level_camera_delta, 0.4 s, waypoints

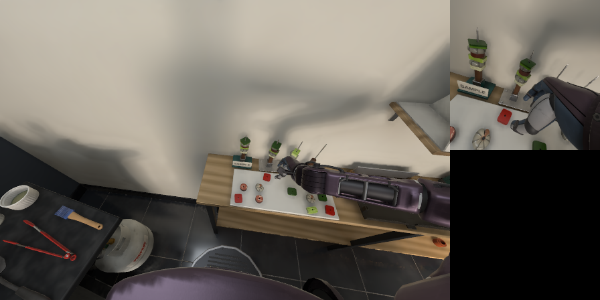R 211 527 309, -30 94 15, 37 -3 93, 28, tips 13 11 104, 12 67 105, 5 36 62, -8 34 55, -18 33 49. Base. Head 8 52. Camera 647, 0 79 62, 100 0 0

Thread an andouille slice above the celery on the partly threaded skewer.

R379571474500463501501t500501500i500500500m500500500r500500500l501500501 B500500500
